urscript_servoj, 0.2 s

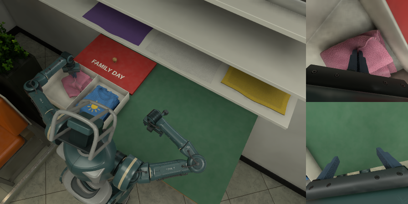R joints 104 53 -84 130 -77 95 -98, 343 -173 179, 9 3 -100, -8 -100 -3, 101. L joints 76 76 -81 75 88 -85 -145, 439 552 35, 0 0 -100, 59 -81 -1, 3. Torso joints 314. Base. Camera -132 -388 1420, 44 22 -87, 53 -85 5
servoj([1.8174, 0.9264, -1.4655, 2.2666, -1.3470, 1.6599, -1.7021]) # right
rq_move(22) # right
servoj([1.3319, 1.3292, -1.4151, 1.3142, 1.5304, -1.4851, -2.5324]) # left
rq_move(248) # left
set_torso([0.314])
set_base([0.000, 0.000, 0.0000])

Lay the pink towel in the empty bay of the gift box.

servoj([1.3305, 1.3313, -1.4145, 1.3108, 1.5309, -1.4847, -2.5385]) # left
rq_move(249) # left
